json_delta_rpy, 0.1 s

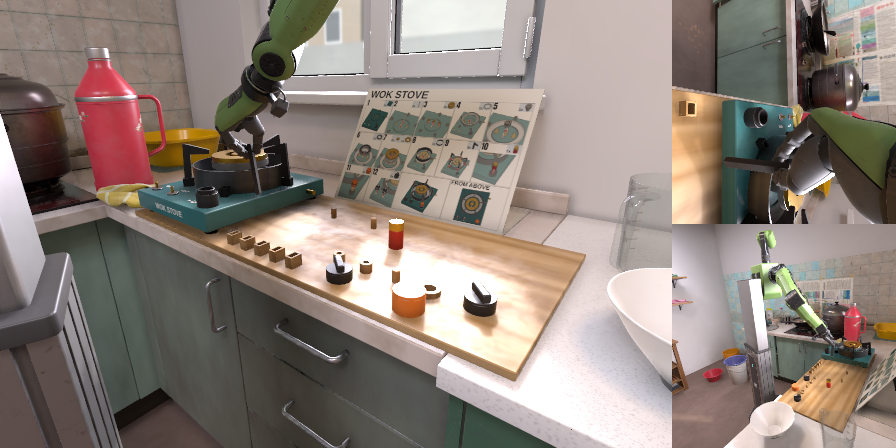R 306 -405 970, 51 -40 -76, 54 84 -8, 3, tips 15 37 124, 24 55 126, 7 56 125, -10 42 56. Base. Camera -439 -188 1097, 82 -44 -35, -48 -88 -2

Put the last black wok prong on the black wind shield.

{"arm": {"position": {"x": -0.2, "y": 0.2, "z": -0.7}, "grip": 0.00}, "base": {"forward": 0.0, "left": 0.0, "turn_left": 2.1}}
